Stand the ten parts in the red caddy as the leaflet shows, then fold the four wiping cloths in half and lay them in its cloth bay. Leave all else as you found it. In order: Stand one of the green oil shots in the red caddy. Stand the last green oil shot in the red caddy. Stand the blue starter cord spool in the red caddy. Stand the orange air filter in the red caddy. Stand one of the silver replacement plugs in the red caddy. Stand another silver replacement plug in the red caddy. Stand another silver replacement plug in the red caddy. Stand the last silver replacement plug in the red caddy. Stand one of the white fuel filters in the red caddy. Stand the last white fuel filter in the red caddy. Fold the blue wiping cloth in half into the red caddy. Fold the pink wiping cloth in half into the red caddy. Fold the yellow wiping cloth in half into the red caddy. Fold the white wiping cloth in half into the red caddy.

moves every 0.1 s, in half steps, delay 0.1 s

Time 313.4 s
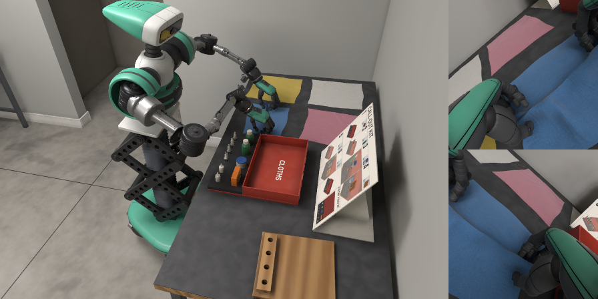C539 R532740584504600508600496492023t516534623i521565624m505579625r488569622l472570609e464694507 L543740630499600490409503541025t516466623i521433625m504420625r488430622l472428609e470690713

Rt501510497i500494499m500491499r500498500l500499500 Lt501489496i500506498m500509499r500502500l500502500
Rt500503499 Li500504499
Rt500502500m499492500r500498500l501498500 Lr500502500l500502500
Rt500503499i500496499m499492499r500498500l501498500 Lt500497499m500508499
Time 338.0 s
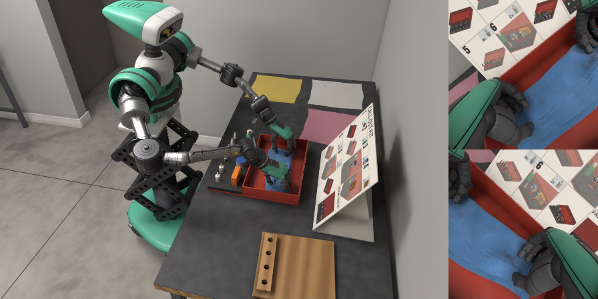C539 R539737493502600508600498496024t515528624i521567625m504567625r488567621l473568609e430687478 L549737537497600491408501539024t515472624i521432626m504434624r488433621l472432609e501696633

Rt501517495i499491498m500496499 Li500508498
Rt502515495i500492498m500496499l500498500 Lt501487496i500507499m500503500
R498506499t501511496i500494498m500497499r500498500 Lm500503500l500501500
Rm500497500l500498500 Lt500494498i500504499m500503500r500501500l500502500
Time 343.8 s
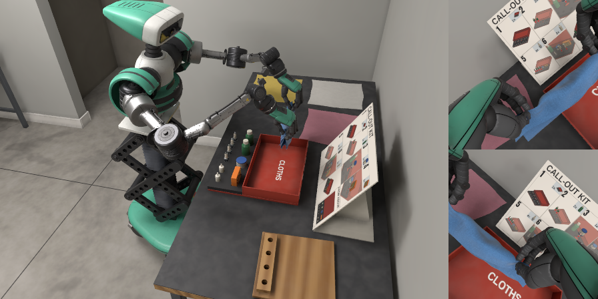C539 R549701526503600508600498490000t517544622i521559625m504559625r488554622l472557609e450678487 L561701570498600491410502543000t517454621i522439625m505442624r487445622l472443609e507685658

R515500569e535494527 L515498569
R515498569 L515498569
R513498568 L515500569
R515500566 L516500568
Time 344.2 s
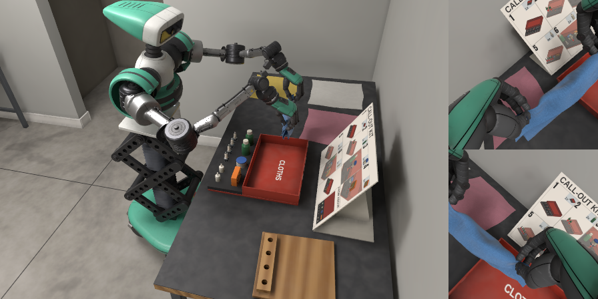C539 R552701543503600508600498490000t517544622i521559625m504559625r488554622l472557609e458677493 L565701587498600491410502543000t517454621i522439625m505442624r487445622l472443609e505686669

R516500568 L516500568
R515500569 L515498566
R515500569 L515500569
R516500568 L515498569
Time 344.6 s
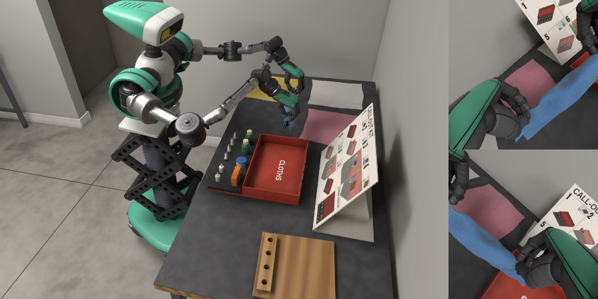C539 R556701556503600508600498490000t517544622i521559625m504559625r488554622l472557609e465677502 L568701600498600491410502543000t517454621i522439625m505442624r487445622l472443609e502687679

R515502569e530490545 L513500568e481492545
R513508568 L515508566
R514516564 L514516564
R511534554500502500500 L513534555
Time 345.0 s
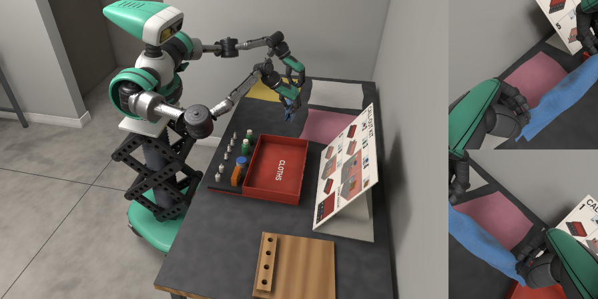C539 R559703570503600509600498490000t517544622i521559625m504559625r488554622l472557609e472676512 L571703614498600491410502543000t517454621i522439625m505442624r487445622l472443609e498686688

R509546543 L509548543
R505558528 L505560528
R501566513 L501564513
R498570503 L499568504
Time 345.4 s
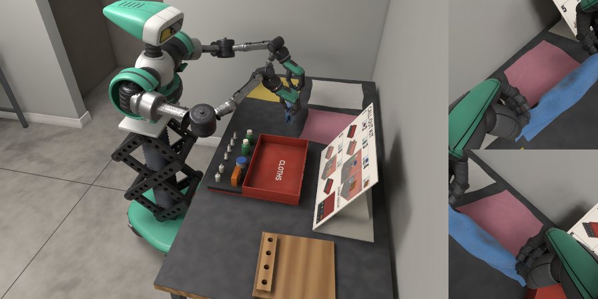C539 R560715577503600508599498490000t517544622i521559625m504559625r488554622l472557609e473682516 L573715620498600491410502543000t517454621i522439625m505442624r487445622l472443609e494690693

R497568500e493526495 L496568499
R489566502 L486566502
R477562506 L475562507
R464554509 L465554512
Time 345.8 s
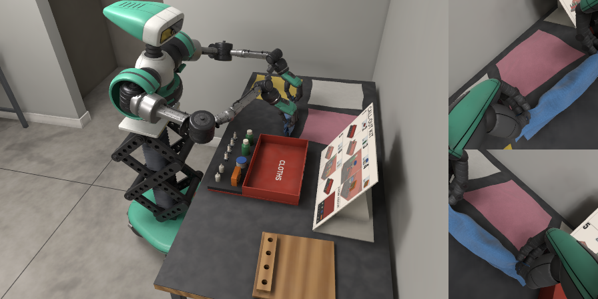C539 R558729577503600509599498490000t517544622i521559625m504559625r488554622l472557609e471688515 L571729621498600492410502543000t517454621i522439625m505442624r487445622l472443609e490694695

R456546511 L456544511
R456536511 L458534512
R464526509 L464524509e476490527
R475514507 L474516506
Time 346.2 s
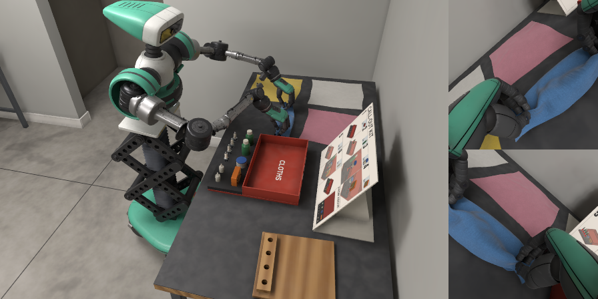C539 R549737580503600509599498490000t517544622i521559625m504559625r488554622l472557609e468693512 L562737624498600491410502543000t517454621i522439625m505442624r487445622l472443609e484694702

R484510506i499485495 L485508504t501484493l500499500
R492508501t500509496i499493497m500500499r500506501l500505501 L492506501t500494497i499507497m499500499r500494500l500494501
Rt499489502i499507500m500510501r500516501l499514501 L499502502t498514503i499494500m499489501r500484500l499486501
Rt498475503i499517501m500517501r500520500l500519500 Lt498528504i499485501m500483501r500481500l500481500
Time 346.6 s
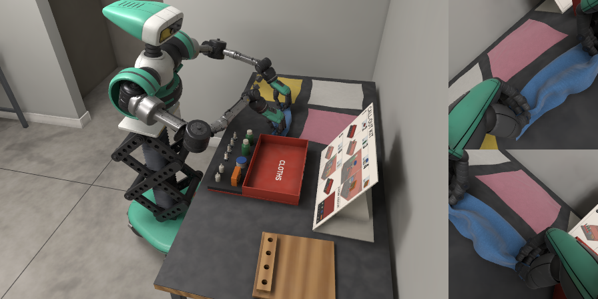C539 R547738580503600509599498490007t516540622i521560624m504564625r487564623l471566610e467693512 L560738624498600491410502543007t516459622i521438624m504436625r487435622l471434610e483694703

Rt498471503i500520501m500517501r500514499l500513500 Lt498531503i500482501m500483501r501487500l500487500
Rt499480501i500517500m500513500r500510499l501510499 Lt499520501i500488500r500491499l501490499
R500498500t500492500i500506500m500505500l501506499 Lt499508500i500496500m500496500
Rt500499500i500501500 L498498499t500501500
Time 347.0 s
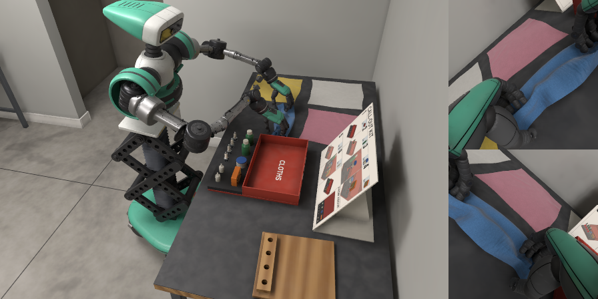C539 R547739580503600509599498490048t515516624i521579625m504579625r487577622l472578609e467693512 L560738624498600491410502543047t515484624i521423625m504422625r487424621l472421609e483694703

Ri500498500m500499500
hold
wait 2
R500500503 L509502501
Rt500503500i500498500m500498500r500497500l500497500 L515504503t500497500i500503500m500503500r500502500l500503500
